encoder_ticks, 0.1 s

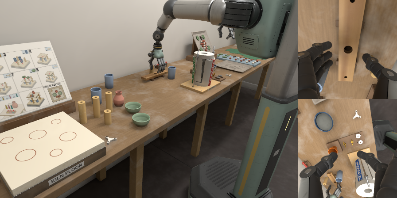R joints 135 44 -131 110 -73 26 -31, 504 -280 302, 1 1 -100, -100 0 -1, 42, tips 0 -31 145, 23 102 130, 0 29 146, -23 98 134. L joints 92 15 -123 54 -64 20 -33, 666 201 70, -1 1 -100, 97 25 0, 66, tips 0 43 145, 23 -41 147, 0 -41 147, -23 -40 147. Torso joints 755. Base. Camera -524 1062 536, 74 -51 -44, -54 -84 5
3585,2548,563,3301,1220,2348,1696,42,0,-31,145,23,102,130,0,29,146,-23,98,134,3093,2215,647,2660,1317,2274,1677,66,0,43,145,23,-41,147,0,-41,147,-23,-40,147,755,0,0,2048

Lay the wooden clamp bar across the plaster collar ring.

3585,2548,563,3301,1220,2348,1697,42,0,-31,145,23,103,129,0,29,147,-23,102,129,3058,2199,639,2623,1341,2271,1670,66,0,42,145,23,-41,147,0,-41,147,-23,-41,147,755,0,0,2048
